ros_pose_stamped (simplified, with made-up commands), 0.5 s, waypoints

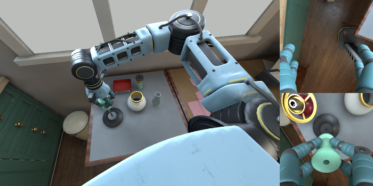R 402 -4 195, 0 0 -100, -62 -78 0, 12, tips 19 -15 129, 19 14 130, -19 15 130, -19 -14 130. L 299 458 461, 0 0 -100, 0 -100 0, 112, tips 19 66 131, 19 -66 131, -19 -66 131, -19 66 131. Base. Head -28 56. Camera 116 -32 625, 49 -27 -83, -47 -88 0
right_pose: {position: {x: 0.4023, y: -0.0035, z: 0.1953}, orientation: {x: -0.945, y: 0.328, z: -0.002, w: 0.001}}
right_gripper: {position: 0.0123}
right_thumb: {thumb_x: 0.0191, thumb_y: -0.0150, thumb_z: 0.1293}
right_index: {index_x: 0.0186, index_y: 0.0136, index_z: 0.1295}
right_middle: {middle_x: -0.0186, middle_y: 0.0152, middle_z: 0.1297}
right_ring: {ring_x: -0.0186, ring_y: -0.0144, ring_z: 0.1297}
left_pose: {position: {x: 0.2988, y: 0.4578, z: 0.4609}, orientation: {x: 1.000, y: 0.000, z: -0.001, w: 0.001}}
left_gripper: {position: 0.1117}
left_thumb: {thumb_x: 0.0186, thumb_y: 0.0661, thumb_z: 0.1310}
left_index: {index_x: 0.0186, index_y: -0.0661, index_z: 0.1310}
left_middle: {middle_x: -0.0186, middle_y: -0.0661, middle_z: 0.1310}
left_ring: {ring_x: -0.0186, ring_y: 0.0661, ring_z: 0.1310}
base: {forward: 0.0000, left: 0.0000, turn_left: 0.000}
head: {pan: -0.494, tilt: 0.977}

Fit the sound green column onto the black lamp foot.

right_pose: {position: {x: 0.4027, y: -0.0030, z: 0.1828}, orientation: {x: -0.945, y: 0.328, z: -0.002, w: 0.001}}
right_gripper: {position: 0.0000}
right_thumb: {thumb_x: 0.0184, thumb_y: -0.0049, thumb_z: 0.1249}
right_index: {index_x: 0.0196, index_y: -0.0025, index_z: 0.1225}
right_middle: {middle_x: -0.0176, middle_y: -0.0027, middle_z: 0.1217}
right_ring: {ring_x: -0.0176, ring_y: 0.0025, ring_z: 0.1218}
left_pose: {position: {x: 0.2988, y: 0.4575, z: 0.4611}, orientation: {x: 1.000, y: 0.000, z: 0.000, w: 0.001}}
base: {forward: 0.0001, left: 0.0001, turn_left: 0.000}
head: {pan: -0.491, tilt: 0.977}
